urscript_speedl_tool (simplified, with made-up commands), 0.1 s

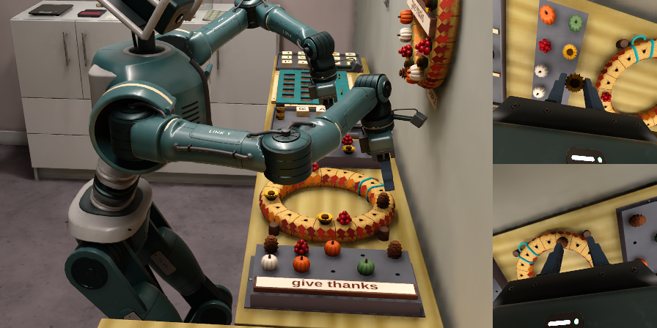R 307 639 1280, 24 97 -4, -14 0 -99, 46. L 226 641 1616, 21 98 -2, -7 0 -100, 33. Base. Camera 769, 0 43 90, 100 0 0

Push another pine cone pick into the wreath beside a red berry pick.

right: speedl(in_tool([0.022, 0.200, 0.002, -0.03, -0.32, 0.29]), a=5)
right: rq_move(149)
left: speedl(in_tool([0.097, 0.168, -0.005, 0.00, 0.00, 0.00]), a=5)
left: rq_move(255)
set_base([0.000, 0.000, 0.00])
